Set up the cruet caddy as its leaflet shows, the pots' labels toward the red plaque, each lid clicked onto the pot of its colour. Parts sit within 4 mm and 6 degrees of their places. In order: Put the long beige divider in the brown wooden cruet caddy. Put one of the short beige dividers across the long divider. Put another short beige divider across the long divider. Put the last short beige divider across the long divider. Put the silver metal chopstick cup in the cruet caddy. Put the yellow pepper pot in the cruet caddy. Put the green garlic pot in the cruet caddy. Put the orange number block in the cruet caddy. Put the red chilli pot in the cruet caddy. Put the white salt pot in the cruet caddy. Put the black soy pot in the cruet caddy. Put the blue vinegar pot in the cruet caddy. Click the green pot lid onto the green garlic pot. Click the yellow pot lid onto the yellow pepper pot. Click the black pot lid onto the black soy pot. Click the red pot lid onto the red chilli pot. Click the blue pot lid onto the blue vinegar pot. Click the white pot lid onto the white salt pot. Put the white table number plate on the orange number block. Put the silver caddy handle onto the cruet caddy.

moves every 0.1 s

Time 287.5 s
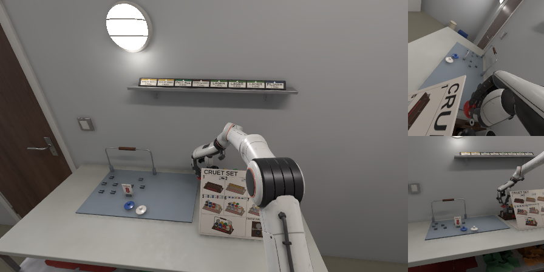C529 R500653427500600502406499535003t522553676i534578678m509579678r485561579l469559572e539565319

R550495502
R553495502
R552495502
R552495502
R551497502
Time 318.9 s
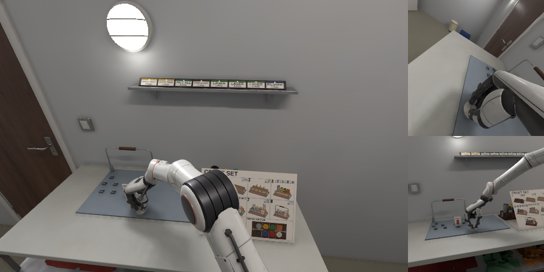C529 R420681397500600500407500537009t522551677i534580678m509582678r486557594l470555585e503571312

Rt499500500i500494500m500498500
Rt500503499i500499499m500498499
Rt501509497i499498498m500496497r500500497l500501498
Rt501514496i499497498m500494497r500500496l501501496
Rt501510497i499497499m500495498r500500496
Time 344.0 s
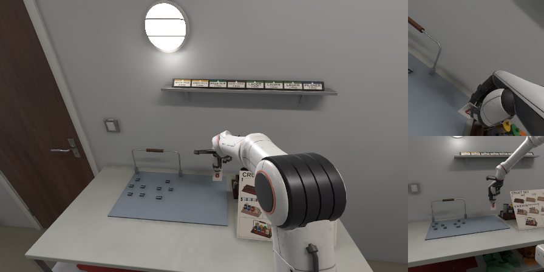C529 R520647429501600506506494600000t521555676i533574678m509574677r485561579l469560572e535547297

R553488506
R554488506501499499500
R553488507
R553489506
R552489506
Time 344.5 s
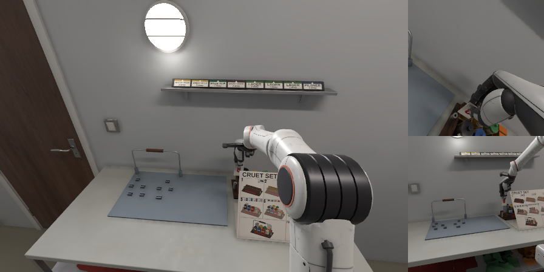C529 R549641433502600506505494600000t521556676i533574678m509575678r485561579l469560572e544548298

R552490506
R553489506
R553489506
R553489506
R553490507
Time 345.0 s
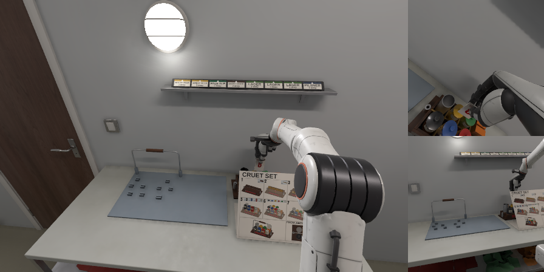C529 R578636437502600506505494600000t521556676i533574678m509575678r485561579l469560572e554551302

R553492506
R551496506
R546500505
R535507504501500499500
R526512503
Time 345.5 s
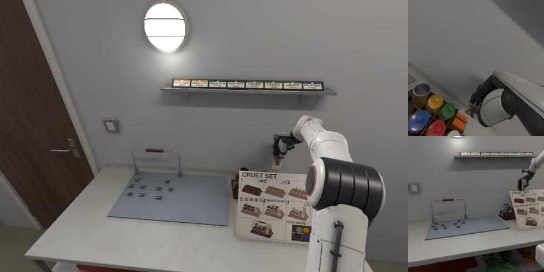C529 R602637441503600506504494600000t521556676i533574678m509575678r485561579l469560572e564559309

R516517501
R508519500501500500500
R503516499
R501511499
R499506499
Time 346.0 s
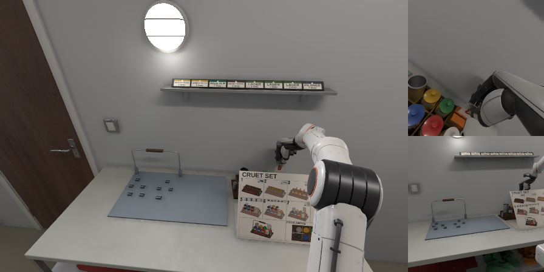C529 R606645441502600507504493600000t521556676i533574678m509575678r485561579l469560572e567562311

R499504499
R499502499
R500501499
hold
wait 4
R498499498
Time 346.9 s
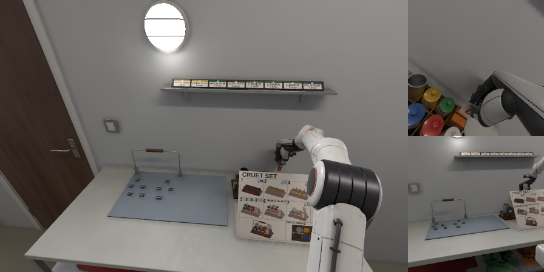C529 R606647441503600507504493600000t521556676i533574678m509575678r485561579l469560572e567563311

hold
hold
Ri498492497m499491496
hold
hold
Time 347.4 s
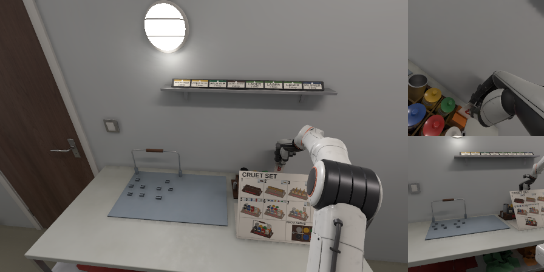C529 R605647441503600507504493600000t521556676i533574678m509574678r485561579l469560572e567562311

R499502499501501499500
R498504498502502499500
R497504498
R499503499
R500502500500500499500
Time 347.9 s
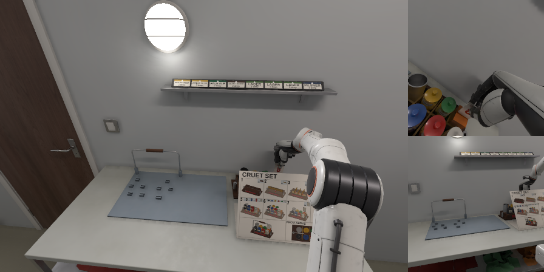C529 R605649441504600509506491599000t521556676i533574678m509574678r485561579l469560572e566562310

hold
hold
R499499498
hold
hold
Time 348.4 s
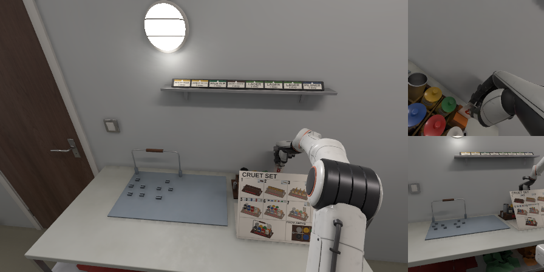C529 R605649441504600509506491599000t521556676i533574678m509574678r485561579l469560572e566561310

R499500499500499501500
R499501499500498501500
R499502500
R500501501
R500502501
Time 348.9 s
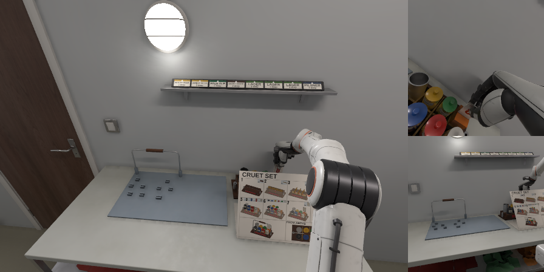C529 R604650442503600508504492600000t521556676i533574678m509574678r485561579l469560572e567562311

R500503500
R500504499
R499505498
R499506498
R500506498
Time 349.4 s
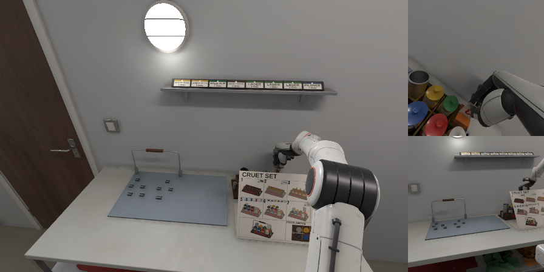C529 R604653442503600508504491600000t521556676i533575678m509574678r485561579l469560572e567563312

R500505498
R500503499
R499503499
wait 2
Rt500509497i499496498m500496498
Rt501500500i500499500m500499500
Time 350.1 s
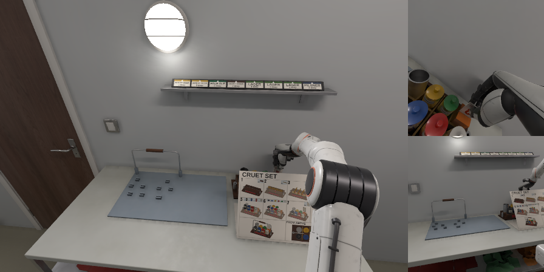C529 R605654442504600509504491600000t521555676i533575678m509575678r485561579l469560572e567563312

Rt500499500i500501500m500501500
Rt500498500i500502500m500502500
Rt500499500i500502500m500502500
Rt500498500i500503500m500503500
Rt500492500i500510500m500510500r500497504l501497503
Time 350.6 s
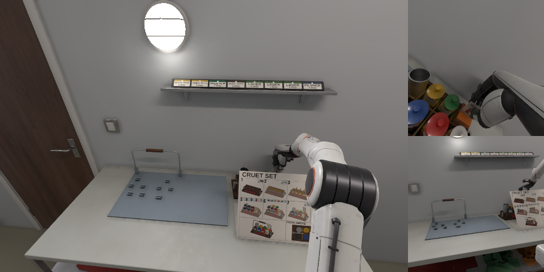C529 R604655442503600508504491600005t521552676i533578678m509578678r485561580l469560572e567564312

R500498499t500486500i500515500m500515500r501496505l500498504
Rt500486500i500515500m500515500r500497509l501497508
Rt500492500r500499505l501499504
Rr500500503
Rr500500503l500500502
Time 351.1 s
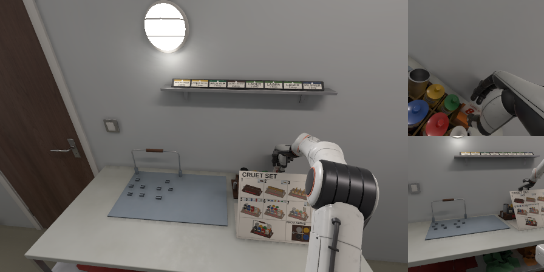C529 R604655442503600508504491600036t521538676i533595678m509595678r486557588l469556579e567564312

hold
Rr500500503l500500502
R500495499r500500503l501500502
R500487499r500500503l501500502
R497482499l501500502
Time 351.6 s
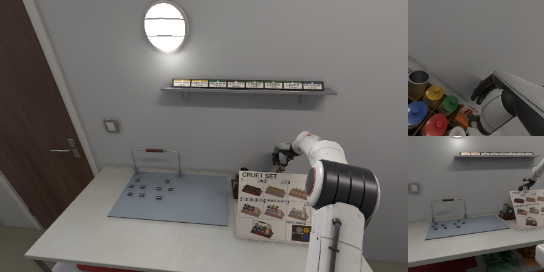C529 R604652442503600509504491600036t521538676i533595678m509595678r486557593l470556583e567563312

R493482499l501499502
R485483499
R477482500
R467484500501500500500
R458485500
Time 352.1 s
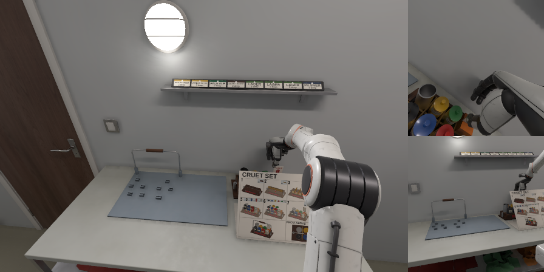C529 R592643442503599510504490599036t521538676i533595678m509595678r486557594l470555585e562558308

R453487500501500500500
R451488501501500500500
R451489500501500501500
R450489500501501501500
R451490500501501501500
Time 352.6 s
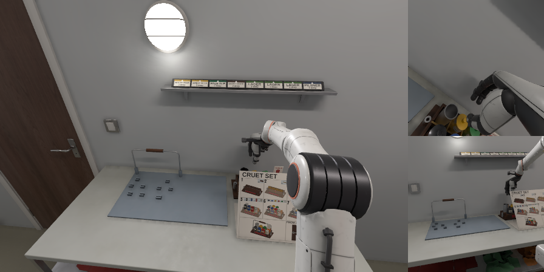C529 R565637443503599512506488599036t521538676i533595678m509595678r486557594l470555585e551552304

R451489501
R450489500501500500500
R451489500502500500500
R450490500
R451490501501500501500
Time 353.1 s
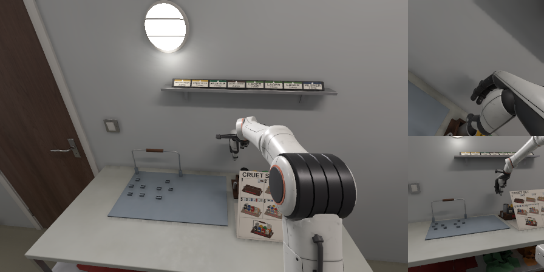C529 R538632444502599515506485599036t521538676i533595678m509595678r486557594l470555585e542549301

R453490501501500501500
R460491500501500501500
R467493500
R474495499
R483497499501500500500
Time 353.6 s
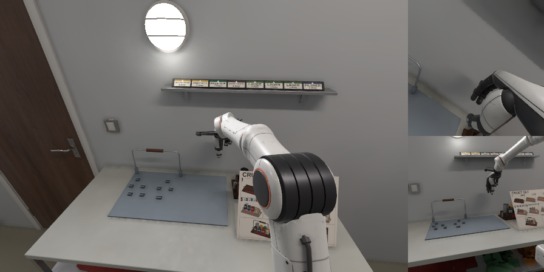C529 R519628444502599516507484598036t521538676i533595678m509595678r486557594l470555585e535550301

R493497499
hold
hold
hold
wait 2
R502499499
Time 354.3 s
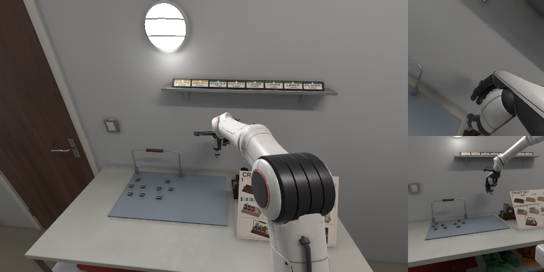C529 R518628444502599517507483598036t521538676i533595678m509595678r486557594l470555585e535550301

hold
hold
hold
B500503500
B500513500
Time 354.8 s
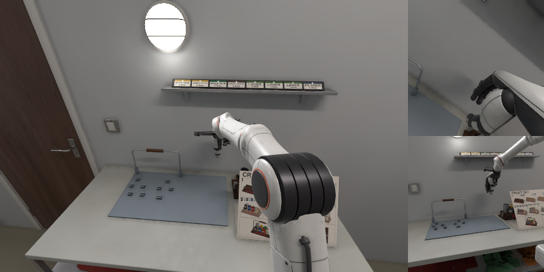C529 R518628444501599517507483598036t521538676i533595678m509595678r486557594l470555585e535550301

B500526500
B501539499
R498499499 B501549499
B501557499
B501560500
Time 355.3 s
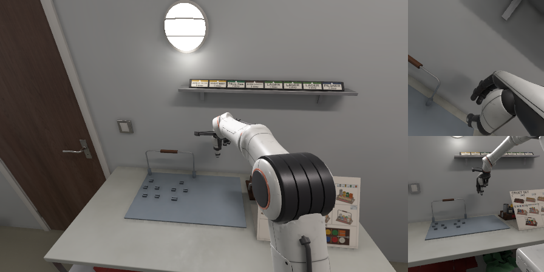C529 R518628444501599517507483598036t521538676i533595678m509595678r486557594l470555585e538550300

R500499499500500500500 B501561500
R500499499 B500556499
B500551499
B500541500
B501529500
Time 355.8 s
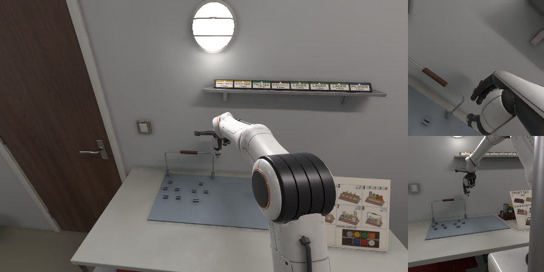C529 R519628444502599516507483598036t521538676i533595678m509595678r486557594l470555585e537550300

B501516500
hold
hold
hold
hold
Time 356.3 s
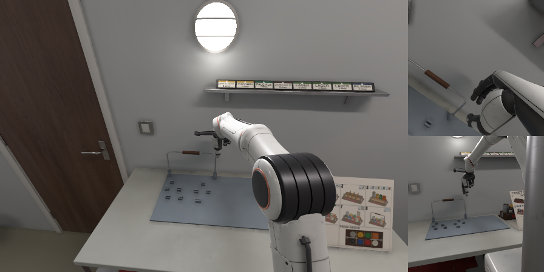C529 R518628444501599516507483598036t521538676i533595678m509595678r486557594l470555585e535550301

hold
hold
hold
R493498502
R485497505
R477497508
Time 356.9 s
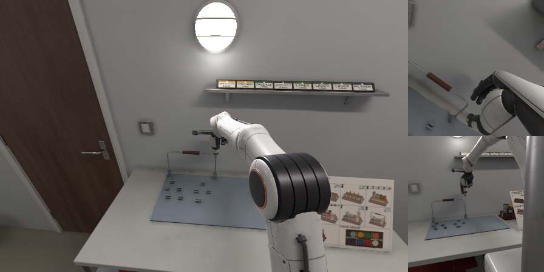C529 R515628446501599517507483598036t521538676i533595678m509595678r486557594l470555585e534551302

R472496510
R465495513
R461495515
R460496516
R461497515501501500500
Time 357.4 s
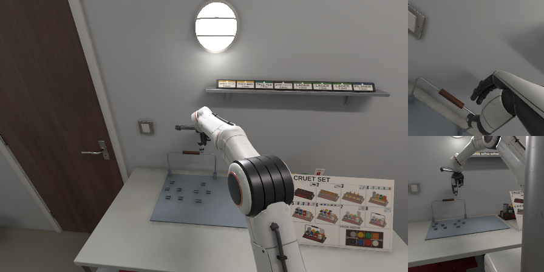C529 R496626454501599516507484598036t521538676i533595678m509595678r486557594l470555585e526559311

R466498512
R472500510
R481502507
R487505504
R494507502
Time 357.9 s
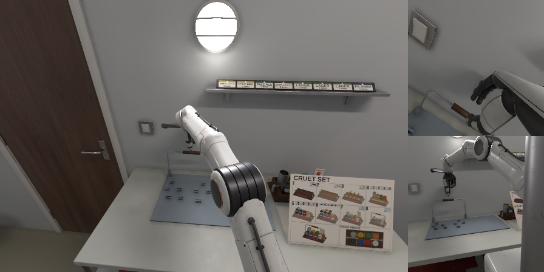C529 R481627459502599516508484598036t521538676i533595678m509595678r486557594l470555585e518569318

R499508500
R501507499
R501504499
hold
R501500499
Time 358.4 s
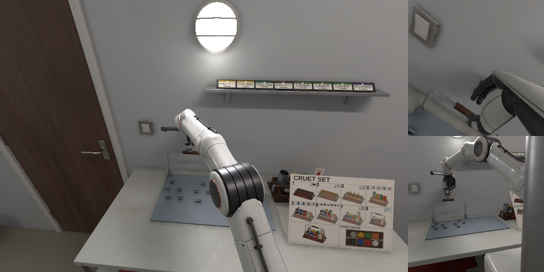C529 R481631459501599517508483598036t521538676i533595678m509595678r486557594l470555585e518570318

hold
hold
hold
R502510498
R502521497
R501523497
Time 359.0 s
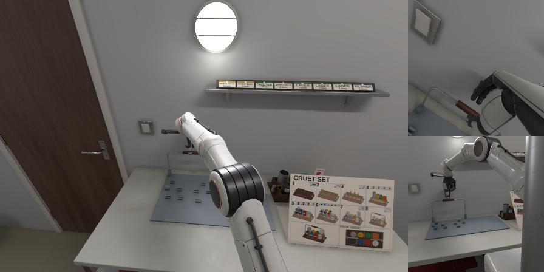C529 R481636459501599517508483598036t521538676i533595678m509595678r486557594l470555585e518570319

R501515498
R501507499
hold
hold
hold
R501498498t501504500i500496500m500495500
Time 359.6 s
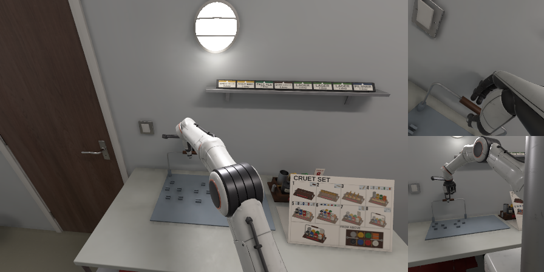C529 R481640459501599517508483598036t521538676i533595678m509595678r486557594l470555585e518570319

hold
R501498499i500495500m500495500
Rt500503500i500495500m500495500
Rt500503500i500495500m500495500
Ri500495500m500495500
